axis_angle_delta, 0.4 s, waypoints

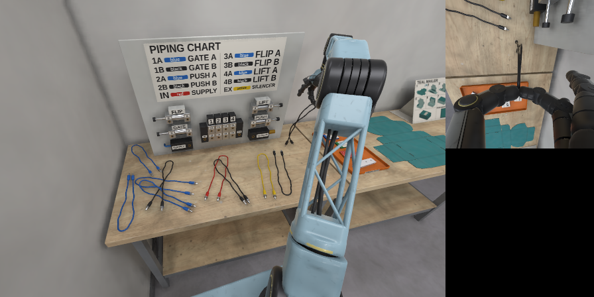R 755 -518 304, 16 -7 -98, 98 -9 17, 0, tips 0 -13 160, 30 94 177, 0 7 163, -30 95 176. Base. Head -16 40. Camera 22 179 750, 74 -21 -64, -28 -96 0

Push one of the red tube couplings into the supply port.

position: -9.3 0.9 -2.6; rotation: 0.65 0.75 0.12 4.4; thumb: 0.0 1.7 -1.2; index: 0.0 0.1 0.0; middle: 0.0 -2.7 -2.1; ring: 0.0 0.0 0.0
base: 0.0 0.0 0.0
